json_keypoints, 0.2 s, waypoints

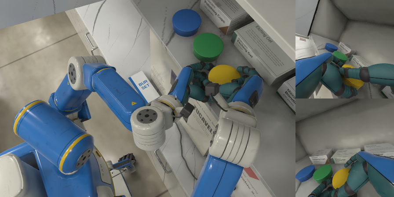R 508 -97 663, 5 80 -60, 100 -6 0, 53, tips 14 -2 123, 15 88 125, 7 44 74. L 496 -89 630, 90 -26 -34, -27 -96 0, 45, tips 16 -5 124, 16 -85 126, 6 -45 62. Base. Camera 209 -326 1245, 17 40 -90, 90 -44 -3
{"right": {"points": [502.6, -192.5, 734.7, 471.8, -94.5, 662.8, 544.6, -98.9, 662.6], "thumb": [14.2, -1.9, 123.4], "index": [14.9, 88.1, 125.4], "middle": [6.5, 43.9, 74.3]}, "left": {"points": [387.5, -57.9, 671.1, 487.2, -119.9, 630.2, 504.8, -57.6, 630.1], "thumb": [16.0, -5.2, 124.4], "index": [15.7, -84.6, 125.6], "middle": [6.3, -45.1, 62.2]}, "base": [0.0, 0.0, 0.000]}

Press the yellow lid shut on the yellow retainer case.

{"right": {"points": [503.9, -194.4, 734.8, 481.0, -95.9, 664.1, 538.1, -99.4, 664.0], "thumb": [14.7, 10.8, 124.9], "index": [15.4, 77.2, 125.3], "middle": [6.5, 43.9, 73.3]}, "left": {"points": [388.2, -57.9, 671.2, 490.0, -112.3, 630.0, 503.3, -64.8, 629.8], "thumb": [15.6, -16.9, 124.3], "index": [16.2, -73.4, 125.2], "middle": [6.4, -45.1, 62.3]}, "base": [0.1, 0.3, 0.000]}
